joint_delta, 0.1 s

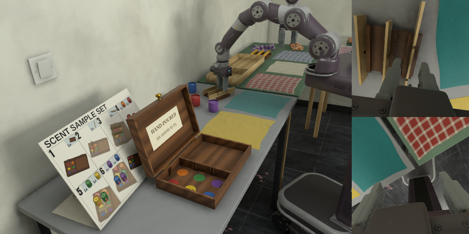R joints -36 10 11 105 0 55 36, 350 22 282, 0 0 -100, 0 -100 0, 94. L joints 15 50 18 72 1 40 -105, 529 312 62, 0 -1 -100, -100 -1 0, 32. Torso joints 719. Base. Camera -566 1367 650, 74 -50 -45, -58 -81 -6

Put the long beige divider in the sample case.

L500522505488500482500500
